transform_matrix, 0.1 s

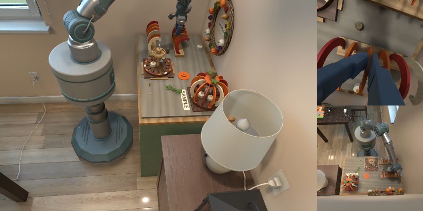R 606 307 957, -4 0 -100, -1 100 0, 5. Base. Camera 321 -988 1755, 10 63 -77, 99 -8 6
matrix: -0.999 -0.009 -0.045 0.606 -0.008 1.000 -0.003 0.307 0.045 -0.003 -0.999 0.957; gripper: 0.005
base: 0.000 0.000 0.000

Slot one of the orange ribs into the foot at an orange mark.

matrix: -0.999 -0.010 -0.045 0.606 -0.010 1.000 -0.002 0.307 0.045 -0.002 -0.999 0.957; gripper: 0.000
